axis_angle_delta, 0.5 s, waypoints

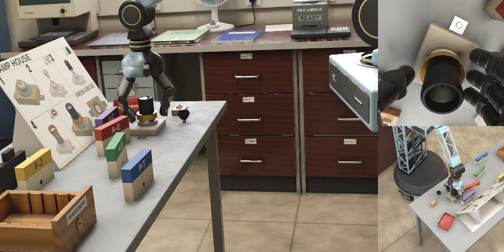R 635 -387 860, 0 -1 -100, 99 12 0, 69, tips 0 -47 176, 30 45 178, 0 45 178, -30 44 178. Camera 493 1341 1337, 1 -96 -29, -100 1 -8

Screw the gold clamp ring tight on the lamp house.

position: 0.1 -0.3 0.0; rotation: 0.00 0.01 1.00 58.0; gripper: 6.9; thumb: 0.0 0.0 0.0; index: 0.0 0.0 0.0; middle: 0.0 0.0 0.0; ring: 0.0 0.0 0.0
